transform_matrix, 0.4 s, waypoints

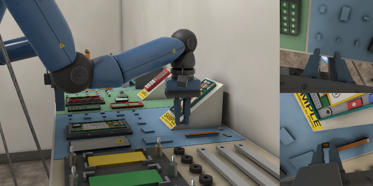R 534 -84 39, 1 0 -100, 98 -19 1, 15. L 187 162 39, 0 0 -100, 1 -100 0, 30. Base. Camera 224 -891 314, 22 95 -22, 97 -23 0
right matrix: 0.186 0.982 0.007 0.534 0.982 -0.186 0.000 -0.084 0.001 0.006 -1.000 0.039; gripper: 0.015
left matrix: 1.000 0.012 0.000 0.187 0.012 -1.000 -0.004 0.162 0.000 0.004 -1.000 0.039; gripper: 0.030
base: 0.000 0.000 0.000

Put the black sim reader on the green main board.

right matrix: 0.042 0.999 0.006 0.404 0.999 -0.042 0.001 -0.039 0.001 0.006 -1.000 0.039; gripper: 0.000
left matrix: 1.000 0.012 0.001 0.186 0.012 -1.000 -0.004 0.162 0.001 0.004 -1.000 0.039
